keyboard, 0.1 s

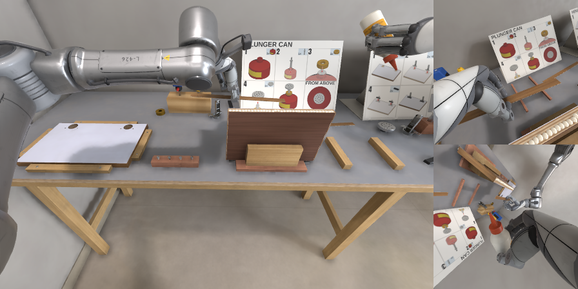R 409 105 530, -28 9 96, -92 25 -29, 36, tips 14 24 134, 25 77 135, 7 78 135, -11 72 131. L 60 263 525, 35 94 -1, -8 2 -100, 4, tips 17 -35 122, 19 -64 124, 7 -47 73, -11 -45 65. Base. Camera 453, 0 65 76, 100 0 0

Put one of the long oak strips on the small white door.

R> x15 L> d16 r9 s11 q1 x4 index 1 1 1
